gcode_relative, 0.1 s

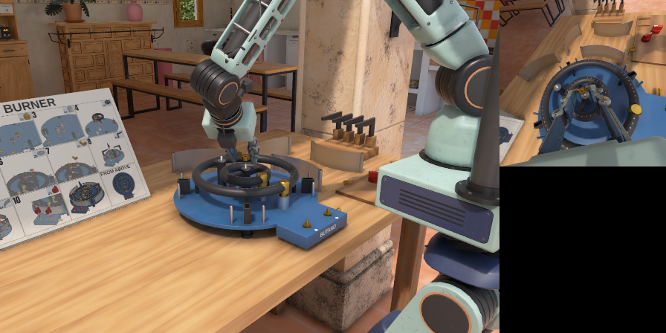R 421 227 141, 44 -56 -70, -79 -62 0, 35. Base. Camera -341 820 462, 73 -59 -34, -63 -78 0

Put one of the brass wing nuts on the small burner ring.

G91 G1 X-0.1 Y-0.5 Z-3.0 A1.0 B0.7 C0.0 S29.5
